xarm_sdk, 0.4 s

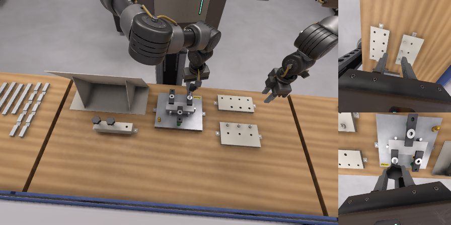R 316 52 180, 0 0 -100, 9 -100 0, 36. L 430 360 226, 0 0 -100, 98 -19 0, 38. Base. Camera 811 -139 857, -47 8 -88, 11 99 3
right.set_servo_cartesian([315.6, 52.0, 179.6, -179.8, -0.1, 5.4])
right.set_gripper_position(275)
left.set_servo_cartesian([429.5, 359.6, 226.4, -179.9, 0.0, 79.3])
left.set_gripper_position(292)
base.move(0.0, 0.0, 0.0)

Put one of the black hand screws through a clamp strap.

right.set_servo_cartesian([316.1, 51.9, 166.5, -179.8, -0.1, 5.4])
right.set_gripper_position(3)
left.set_servo_cartesian([429.4, 359.8, 226.4, -180.0, 0.0, 79.3])
